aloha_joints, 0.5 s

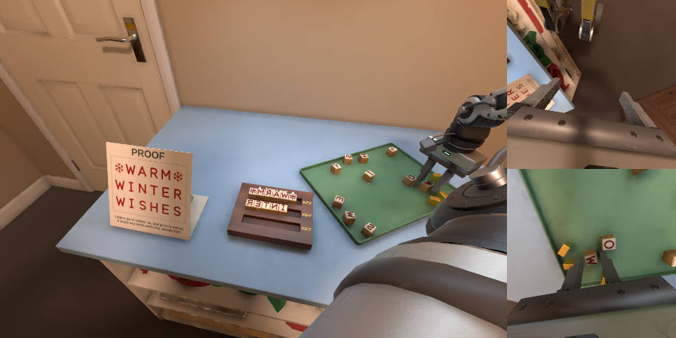R joints 31 111 -84 78 -54 49 -122, 153 -679 35, 0 0 -100, 97 -24 0, 32. L joints -21 132 46 133 -49 76 -118, 283 189 277, 0 0 -100, 0 100 0, 110. Torso joints 355. Base. Head -37 43. Camera 106 -50 474, 58 -44 -68, -61 -79 0
[-0.361, 2.311, 0.807, 2.313, -0.854, 1.329, -2.059, 1.00, 0.549, 1.932, -1.458, 1.363, -0.936, 0.858, -2.125, 0.29, 0.355, 0.000, 0.000, 0.000, -0.653, 0.751]

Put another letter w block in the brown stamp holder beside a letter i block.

[-0.361, 2.311, 0.807, 2.313, -0.854, 1.329, -2.059, 1.00, 0.548, 1.921, -1.467, 1.356, -0.935, 0.846, -2.126, 0.11, 0.355, 0.000, 0.000, 0.000, -0.653, 0.751]
